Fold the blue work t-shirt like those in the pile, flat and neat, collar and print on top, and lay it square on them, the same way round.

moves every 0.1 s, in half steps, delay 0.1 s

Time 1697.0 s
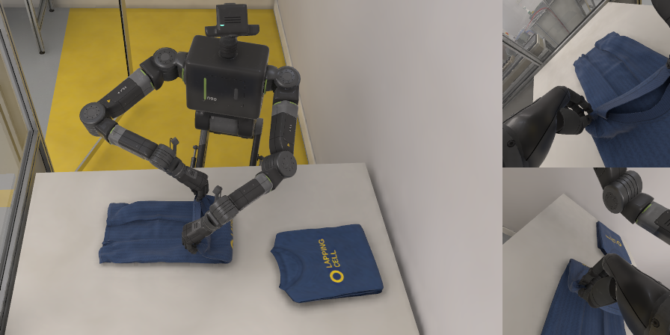C549 R483889551510599499599490489000t515535624i521550625m503548626r487547622l472549609e389846593 L484890497510599500599490507000t515452622i525443625m504446624r487449622l473447609e552851554

R534498505 L541496505 B503491492
R536498504500496500500 L544498504500496500500e542506503 B503491491
R541498505500496500500 L548498505500496500500e545506503 B504490489
R544498504500494500500 L554498504500494500500 B504488488
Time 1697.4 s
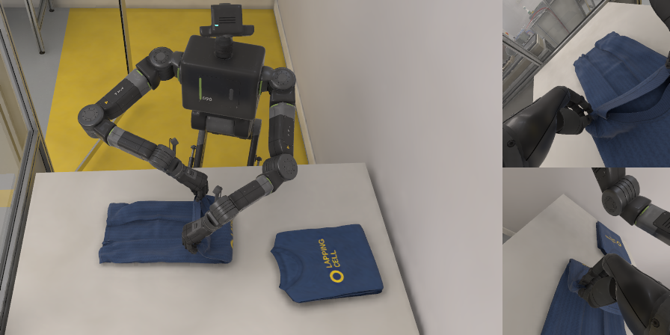C549 R483889551510599500599490489000t515535624i521550625m503548626r487547622l472549609e388846591 L484889497510599500599490507000t515452622i525443625m503446624r487449622l473447609e553853553

R545498506500494500500 L556500504503494500500 B504487488
R548496505498494499500 L559498508500494500500 B505487488
R551498505498494499500 L561496507500494500500 B505486487
R554498504500494500500 L567498506500494500500 B505485486
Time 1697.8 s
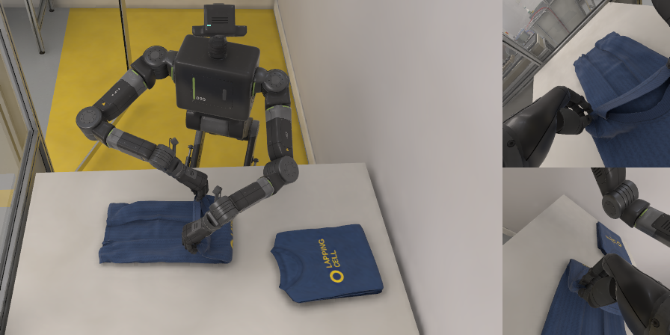C549 R483889551510599499599490490000t515535624i521550625m503548626r487547622l472549609e387847589 L484889497510599500599490508000t515452622i525443625m504446624r487449622l473447609e554856551

R554498507500494500500 L567498506501494498500 B506485485
R557498507500494500500e542496469 L567496506500494500500 B506485485
R558498505500494500500 L568498505500494500500 B505485485
R557498507500494500500 L570498506500494500500 B505485485
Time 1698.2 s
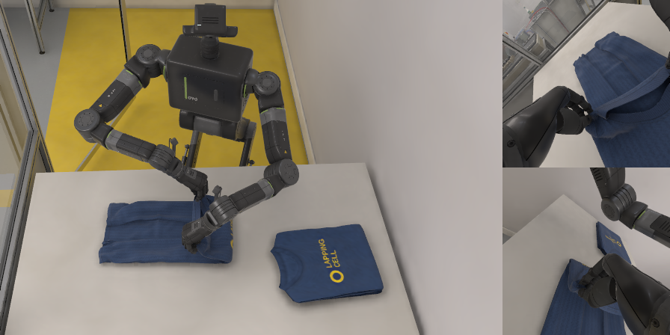C549 R483889550510599500599490490000t515535624i521550625m503548626r487547622l472549609e385848587 L484889497510599500599490508000t515452622i525443625m503446624r487449622l473447609e554858550

R557496507498494499500 L571498507500494500500 B506484485
R557498507498494499500 L570496506500492500500 B506484485
R555498505498494499500 L568498505501492498500 B505485485
R554498507500492500500 L567498506501494498500 B505485485
